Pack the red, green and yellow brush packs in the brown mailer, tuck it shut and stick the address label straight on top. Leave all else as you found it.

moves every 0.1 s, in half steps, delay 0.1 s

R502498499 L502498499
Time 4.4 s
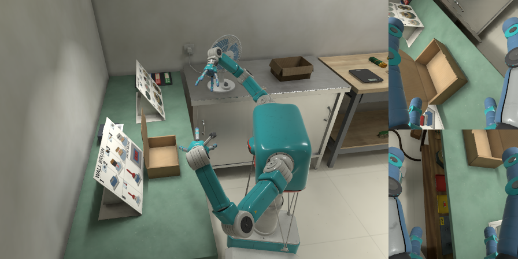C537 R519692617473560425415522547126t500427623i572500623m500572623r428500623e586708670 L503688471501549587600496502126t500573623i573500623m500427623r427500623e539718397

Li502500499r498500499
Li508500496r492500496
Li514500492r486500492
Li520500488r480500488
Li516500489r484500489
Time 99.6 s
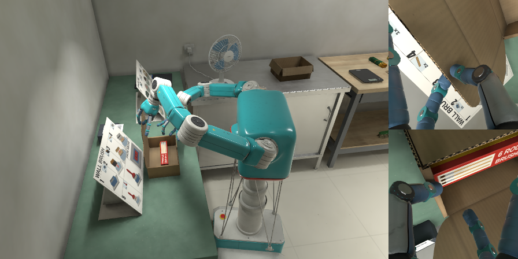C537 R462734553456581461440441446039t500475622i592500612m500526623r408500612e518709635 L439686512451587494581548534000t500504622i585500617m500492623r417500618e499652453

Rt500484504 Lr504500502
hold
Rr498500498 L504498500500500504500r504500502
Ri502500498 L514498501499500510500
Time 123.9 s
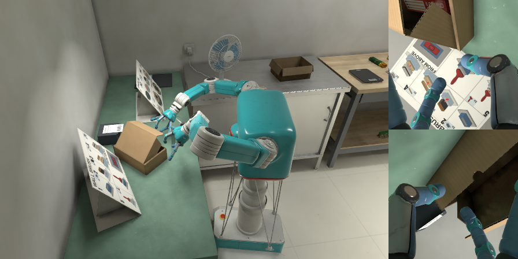C537 R448737565439559448455419461030t500478623i596500609m500522623r404500608e528710647 L471709503428568517570571512030t500521623i596500609m500478623r404500609e511645427

R484514466503478496500 L524484532506504536500
R487512471503480496500 L523484531505504534500
R487510475502484499500 L521486527507502530500
R490506482502488499500 L516490521505502522500
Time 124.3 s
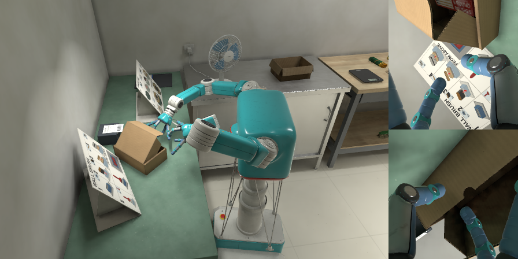C537 R445740559449561440460421454030t500478623i596500609m500522623r404500608e523709642 L476705510415547522551585514030t500521623i596500609m500478623r404500609e507644437

R496502488 L512492514503502514500
R500498496500496500500 L507494505502500508500
R502498499
hold
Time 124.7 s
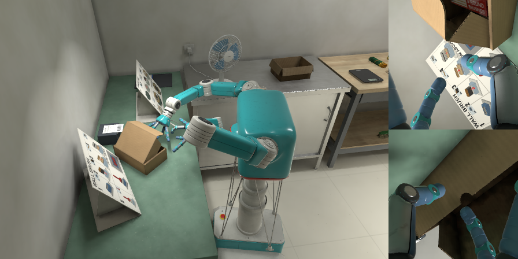C537 R444741557451562438461421452030t500478623i596500609m500522623r404500608e522710640 L477704512412541523544588516030t500521623i596500609m500478623r404500609e506645441

hold
hold
R492500489
R482502476
R476504465
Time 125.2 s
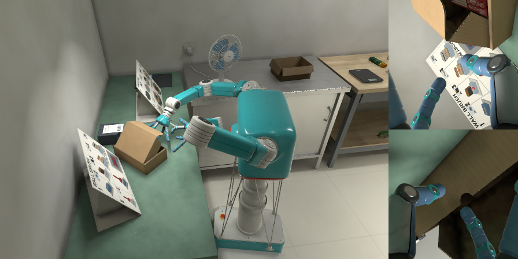C537 R443742556451562438461421452030t500478623i596500609m500522623r404500608e520710637 L477705512412541523545588515030t500521623i596500609m500478623r404500609e506645441

R475506466
R482512476
R491520487
R497524495
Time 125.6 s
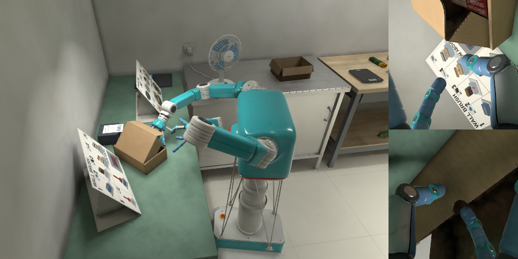C537 R438744549451562438461421452030t500478623i596500609m500522623r404500608e517712631 L477705512412541523545588515030t500521623i596500609m500478623r404500609e506645441

R501522497
R507512496501504502500e501502502
R513502495500508500500e501496506
R521496493500514500500
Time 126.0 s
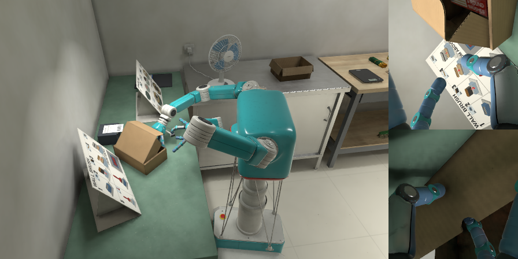C537 R438749549450562440461421452030t500478623i596500609m500522623r404500608e517713631 L477705512412541523545588515030t500521623i596500609m500478623r404500609e506645441

R531498490500518500500
R533498489500522500500i501500499
R532498487500524500500
R531498486500526500500
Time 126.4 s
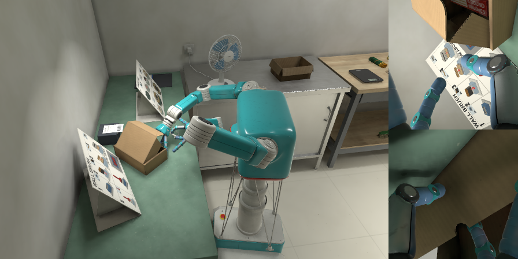C537 R444749547442562447454421458031t500478623i596500609m500523624r404500608e519716632 L477705512412541523545588515030t500521623i596500609m500478623r404500609e506645441

R532496487500526500500
R534496486497526499500m500498499
R535498485497526499500i501500498m500497499
R534498484500526500500
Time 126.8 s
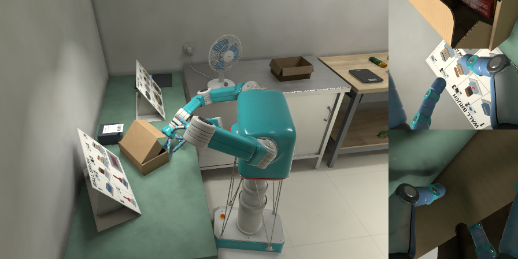C537 R450749544433562459447421468032t500478623i595500609m500523624r404500608e520723629 L477705512412541523545588515030t500521623i596500609m500478623r404500609e506645441

R534498486500524500500
R536498487500522500500i503500497e497514477
R537498489500520500500m500496499
R531498490500516500500i503500497
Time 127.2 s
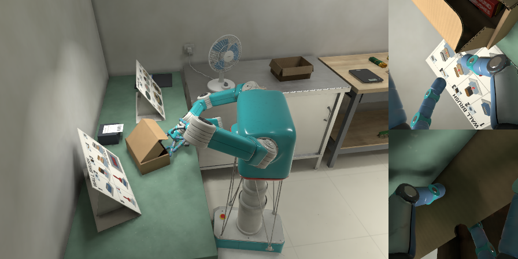C537 R457749542427562471442421478031t500478623i595500610m500523623r404500608e519726624 L477705512412541523545588515030t500521623i596500609m500478623r404500609e506645441

R521498493500510500500
R512498498
Ri502500498
hold
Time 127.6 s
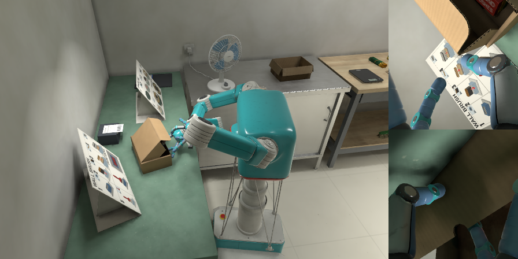C537 R461748541425562476441421481030t500478623i595500610m500521623r404500608e519728622 L477705512412541523545588515030t500521623i596500609m500478623r404500609e506645441

hold
R497496506500496500500i502500498 L499512503500502504500e491508514
R491496516500492500500 L494530506499504512500e479522525
R488496520500490500500i502500498 L490550510498508517500e464546535
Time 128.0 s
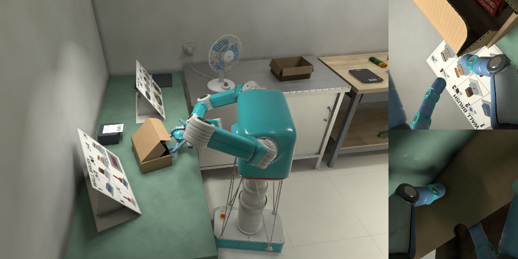C537 R460748542426562474442421480029t500478623i594500610m500520623r404500608e520727624 L476708513410537524541590515030t500521623i596500609m500478623r404500609e504647443

R489496517500490500500m500499500 L485560515498510522500e458562541
R492494511m500501500 L483548518499508519500e466552539
Ri502500498m500502501 L478526523500506513500e482532530
L473506526500502509500
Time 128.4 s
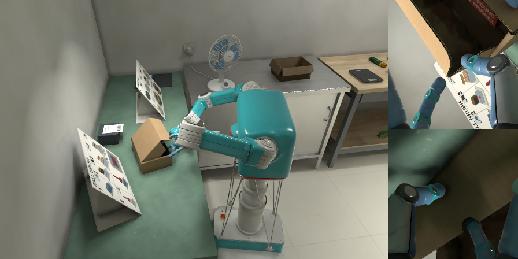C537 R458748545427562470442422477029t500478623i594500611m500520623r404500608e521726627 L472718517408526529530595512030t500521623i596500609m500478623r404500609e497657451

L471496527498500505500
R502496499i502500498m500501500 L473490526
L479490520499500503500t500495500m500504500
Ri502500498 L487488509
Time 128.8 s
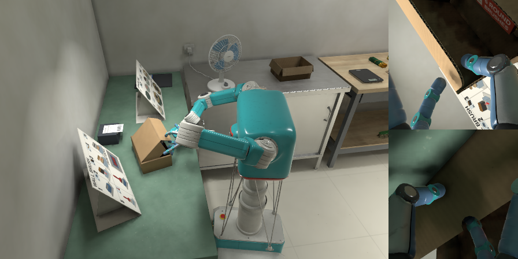C537 R458748544427562470442421477030t500478623i593500612m500522623r404500608e521726627 L466717522407523529527596511028t500521623i596500609m500479623r404500609e496658454

Ri502500498 L492486502t500494500m500504500
L495484498t500494500m500505500e506486494
Ri502500498 L496484497t500495500m500505500
Ri504500496 L495484496t500494500m500505500
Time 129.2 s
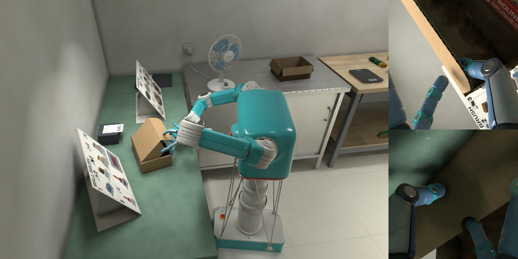C537 R458748544427562470442421477030t500478623i592500613m500522623r404500608e521726627 L464714522407523529527596511016t500513624i596500609m500484623r404500609e497656453

L495484496t500494500m500505500
L495484496t500494499m500505500
L495484498t500499499m500505500
L495484498m500505500
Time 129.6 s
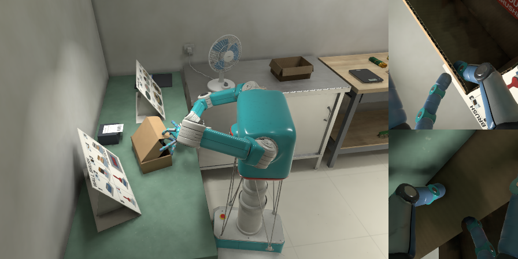C537 R458748544427562470442421477030t500478623i592500612m500522623r404500608e521726627 L462712522407523529527596511006t500508623i596500609m500489623r404500609e498654451

L496482497t500502500m500505500
L495484496m500506500
L494484497t500499499m500503499
L487482493502500495500t500494497i499500501m500507496r501500501e511486487
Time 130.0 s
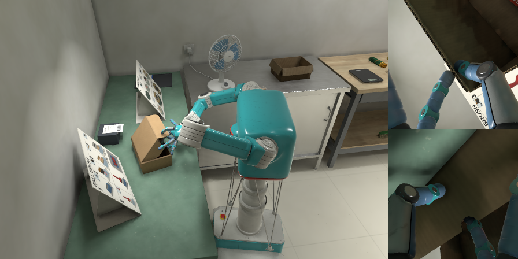C537 R458748544427562470442421477030t500478623i592500612m500522623r404500608e521726627 L461709521407523529527596511003t500511624i596500609m500495624r404500609e500653449

L479476491504500491500t500488494i496500503m500513490r505500504
L470466487504498486500t500488493i495500504m500515489
L461460482504496482500t500488493i495500504r505500504
L453458480507496480500i495500504r505500504
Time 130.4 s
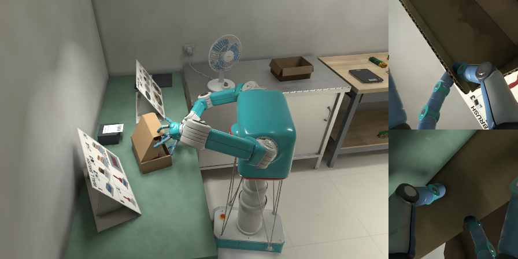C537 R458748544427562470442421477030t500478623i592500612m500522623r404500608e521726627 L454703518409531528536592514000t500508622i592500612m500496621r408500612e503648441

L451460481507498480500i495500504m500515490r505500504e524480464
L450466479505496479500i494500504r506500504
L447470478505494479500t500488493i494500504m500516489r506500504
L445474478506494478500i494500504m500517488r506500504
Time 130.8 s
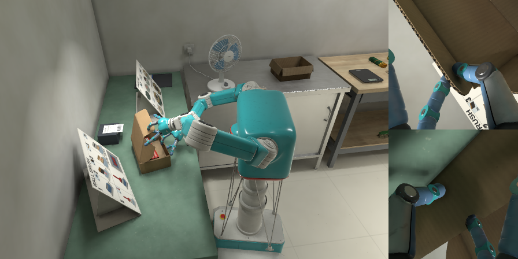C537 R458748544427562470442421477030t500478623i592500612m500522623r404500608e521726627 L443697514414544527550585519000t500507622i586500617m500496621r414500617e508645435

L445478478506496478500t500486491i494500503m500519486r506500503
L444482476506496477500m500520485r505500503e504492503
Rm500499500 L442486477504494478500t500486491i497500502r504500502
L442492477503494480500i496500502r504500502
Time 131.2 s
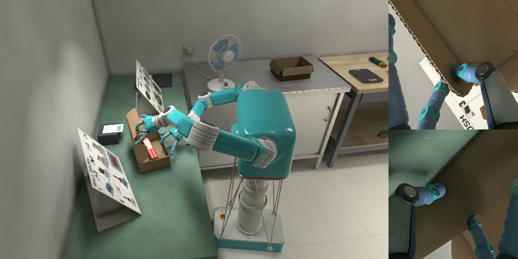C537 R458748544427562470442421477031t500478623i592500612m500523623r404500608e521726627 L430694509422557526563574525000t500507622i580500620m500496621r420500620e508644435

L442502477503494480500
Rm500498499 L442506477503494480500i498500501
L444508476500494479500i499500500r502500501
L444512476500494479500
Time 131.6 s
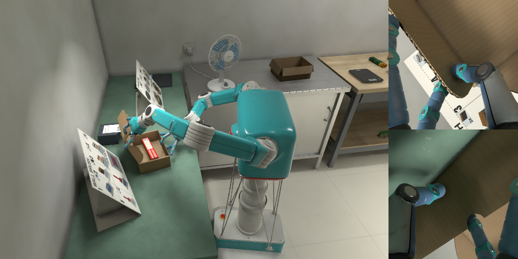C537 R458748544427562470442421477031t500478623i592500612m500522623r404500608e521726627 L418696504431569524572563529000t500507622i577500621m500496622r423500622e504649439

L444518476501496481500
Rm500498499 L446522477500496484500i499500500
L450526479499496485500
L461522482500496487500
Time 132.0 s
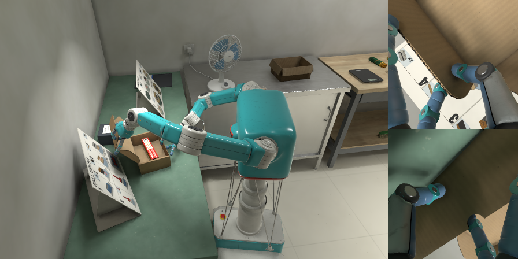C537 R458748544427562471442421477031t500478623i592500612m500523623r404500608e521726627 L406701499441577522579552532000t500506621i577500621m500496622r424500622e497659446

Rm500497499 L473516487500498491500
L486506491
L498500496
Rm500496499 L511492503499498503500
